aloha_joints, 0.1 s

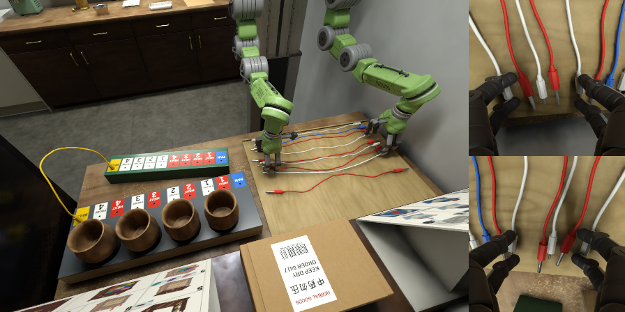R joints 2 0 72 31 56 -144 55, 521 -215 894, -14 -1 -99, 99 0 -14, 77, tips 18 -46 147, 18 47 147, -18 42 147, -18 -46 147. L joints 5 1 70 31 56 -144 52, 523 241 892, -14 0 -99, -99 -1 14, 76, tips 18 46 147, 18 -46 147, -18 -44 147, -18 46 147. Torso joints 712. Base. Camera 1054 -414 1544, -66 9 -75, 18 98 -4
[0.092, 0.018, 1.227, 0.545, 0.983, -2.511, 0.903, 0.60, 0.018, 0.046, 0.147, 0.018, -0.046, 0.147, -0.018, -0.044, 0.147, -0.018, 0.046, 0.147, 0.032, -0.004, 1.254, 0.544, 0.981, -2.514, 0.954, 0.61, 0.018, -0.046, 0.147, 0.018, 0.047, 0.147, -0.018, 0.042, 0.147, -0.018, -0.046, 0.147, 0.712, 0.000, 0.000, 0.000]

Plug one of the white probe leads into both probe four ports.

[0.088, 0.128, 1.139, 0.506, 0.957, -2.476, 0.881, 0.60, 0.018, 0.046, 0.147, 0.018, -0.046, 0.147, -0.018, -0.046, 0.147, -0.018, 0.047, 0.147, 0.031, 0.105, 1.165, 0.502, 0.957, -2.480, 0.931, 0.61, 0.018, -0.047, 0.147, 0.018, 0.046, 0.147, -0.018, 0.047, 0.147, -0.018, -0.047, 0.147, 0.712, 0.000, 0.000, 0.000]
